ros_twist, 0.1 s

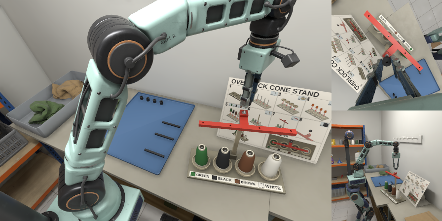R 401 -400 360, 0 0 -100, -89 45 0, 26. Base. Camera -94 -318 757, 67 29 -68, 29 -95 -11

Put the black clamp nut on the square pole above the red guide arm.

twist: {linear: {x: 0.001, y: 0.001, z: -0.080}, angular: {x: 0.00, y: 0.00, z: 0.00}}
gripper: {position: 0.002}
cmd_vel: {linear: {x: 0.000, y: 0.000}, angular: {z: 0.00}}
